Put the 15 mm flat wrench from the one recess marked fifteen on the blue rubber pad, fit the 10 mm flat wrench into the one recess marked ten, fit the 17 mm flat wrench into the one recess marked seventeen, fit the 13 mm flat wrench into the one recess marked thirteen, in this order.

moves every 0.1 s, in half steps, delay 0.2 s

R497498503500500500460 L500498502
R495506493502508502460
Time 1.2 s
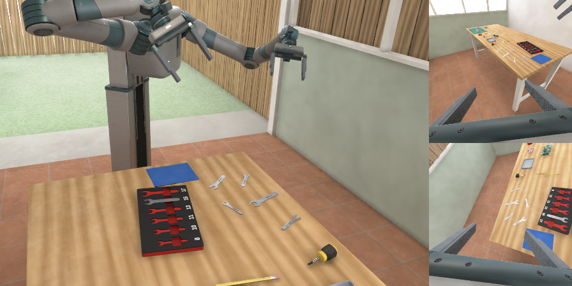C525 R488583569561576477426544449128e365544565 L585610665489553416401490506128e555618784

R492518480503518505460
R487536458505534507460 L497498503
R483556439508550510460
R478574419511564515461
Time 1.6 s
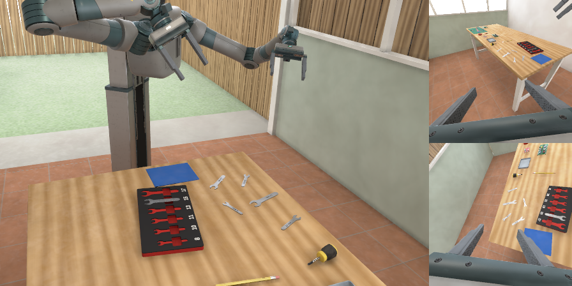C525 R488584567558577475423543454073e366544565 L585610665489553416401490506128e555618784

R473588404512578517500
R471598395514584520500e589520444
R468604390514590522500e597542436
R468608390514590522500e602570433
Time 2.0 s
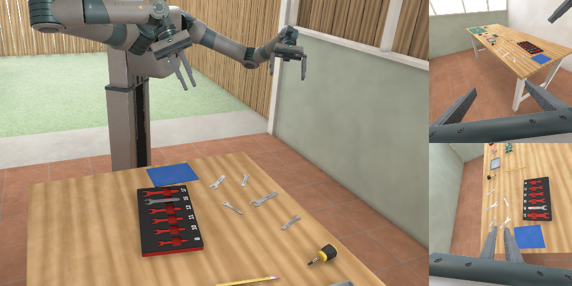C525 R484596554541583463409538486019e372541562 L585610665489553416401490506128e555618784

R467610392514590522500e605592436
R469612394514588522500e600614441
R468614398514588522500
R470616399514586522500
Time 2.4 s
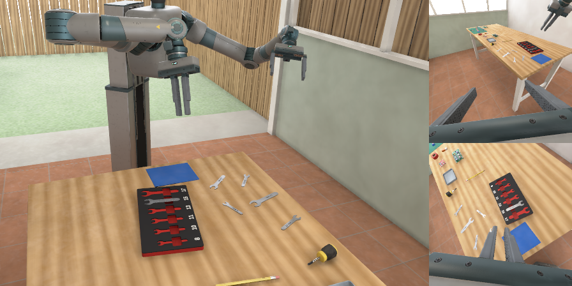C525 R480614536510590458410527535019e387549552 L585610665489553416401490506128e555618784

R471618403514586522500
R472624407512582521500
R473628412512580521500
R477626423510570519500e590624500
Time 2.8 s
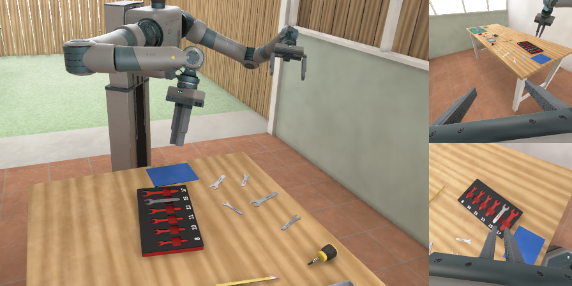C525 R476633519481593468434513574019e401569545 L585610665489553416401490506128e555618785

R480618434509560516500e585598505
R486600452506544512500
R491582467503530507500
R496560483499516504500
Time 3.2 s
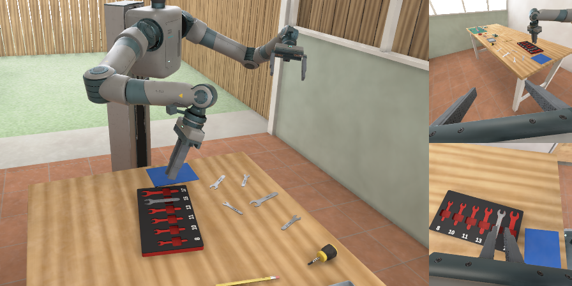C525 R472653506463592486467501594019e415590544 L585610665489553416401490506128e555618785

R498540491498508502500
R498522498
R500510500
hold
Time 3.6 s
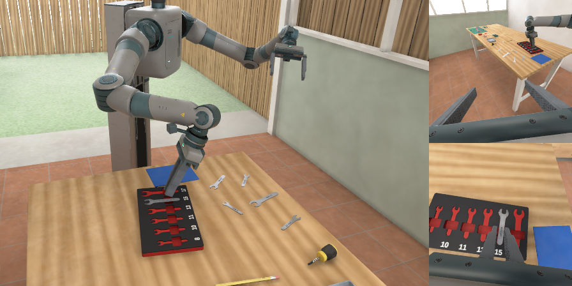C525 R472663503459591491477500597019e422597545 L585610665489553416401490506128e555618785

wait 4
R497496503
R495494505
hold
R497494503
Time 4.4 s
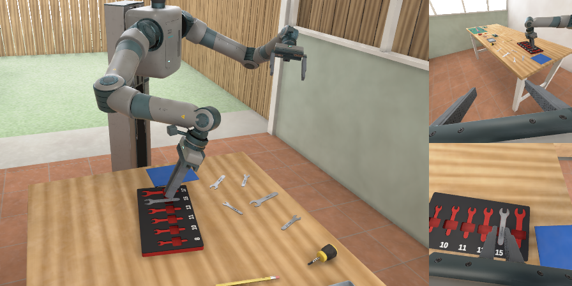C525 R472664503459591490477500597019e422598545 L585610665489553416401490506128e555618785

hold
hold
R497506505
R492516506
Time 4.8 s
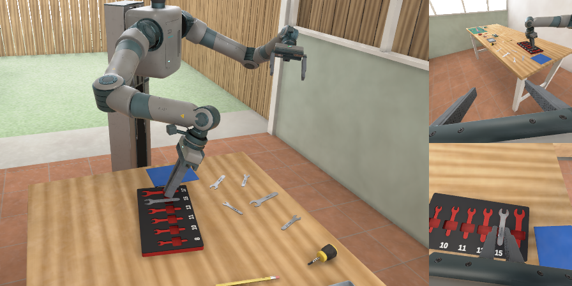C525 R471663503459591490477500597019e421597545 L585610665489553416401490506128e555618785

R492522508
R492522506502500500500
R497518505
R499514504
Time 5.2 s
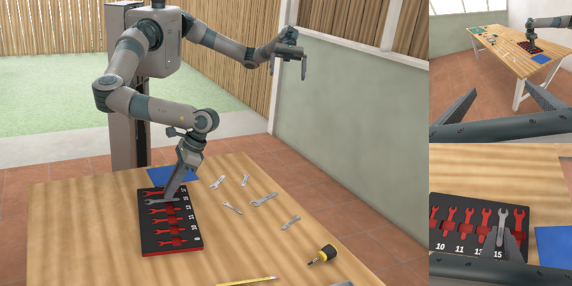C525 R471666503459591490477500597019e421598546 L585610665489553416401490506128e555618785

R500508502
R498504502
R498502502
hold
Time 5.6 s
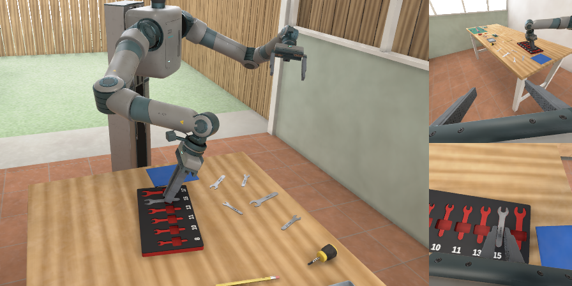C525 R471669504459591491477499597019e421599546 L585610665489553416401490506128e555618785

hold
hold
R500496502498500500481
hold
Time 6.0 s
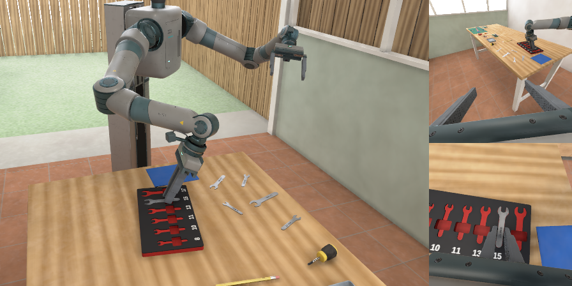C525 R470669504459591491477499597019e421599546 L585610665489553416401490506128e555618785

hold
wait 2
R498488502
R497478503
R499464514
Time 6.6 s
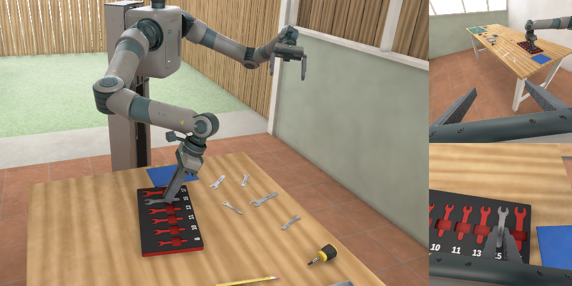C525 R471669504459591490477500597015e421599546 L585610665489553416401490506128e555618785

R499458531
R501456560
R503462587e481474496
R503470613e479472495
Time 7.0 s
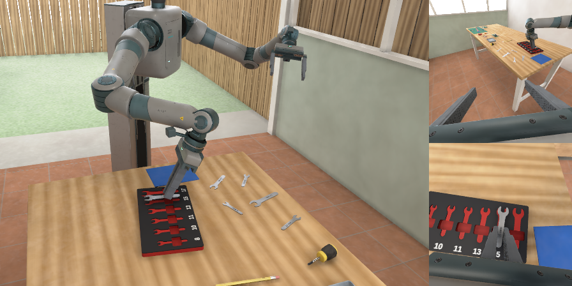C525 R471665505459591490477500597015e420597545 L585610665489553416401490506128e555618785

R505482632502502500500e484478496
R504494645
R503506646
R502516634
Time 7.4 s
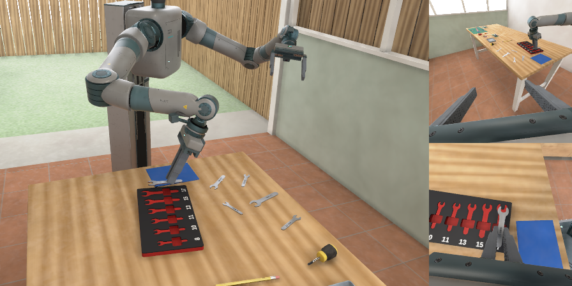C525 R471660520459591489477501597015e415592545 L585610665489553416401490506128e555618785

R502524615e510518502
R502530591e516516502
R501532566e518516502
R501528541e512518503
